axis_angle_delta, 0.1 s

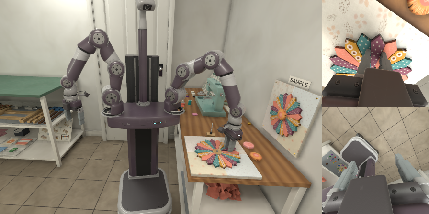R 93 -393 128, 0 0 -100, -56 -83 0, 94. L 313 440 37, 0 -1 -100, 99 14 0, 25. Base. Camera 1006 -48 576, -91 14 -38, 14 99 3

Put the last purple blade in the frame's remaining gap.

right position: 0.0 0.0 0.0; rotation: 0.27 -0.96 0.00 0.1
left position: -0.1 0.0 0.0; gripper: 6.4
base: 0.0 0.0 0.0
